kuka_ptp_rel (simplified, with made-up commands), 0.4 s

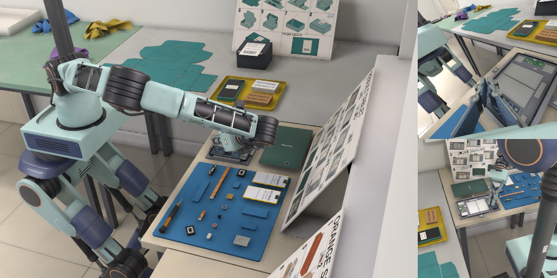R joints 34 73 54 82 -12 87 -125, 419 115 827, -67 50 -55, 60 80 -1, 5. Torso joints 285. Base. Camera 889 -959 1642, -35 75 -57, 93 37 -8

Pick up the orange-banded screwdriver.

PTP_REL {A1 8.59, A2 -5.98, A3 0.78, A4 10.62, A5 3.39, A6 -10.82, A7 4.58}
GRIP(25.8)
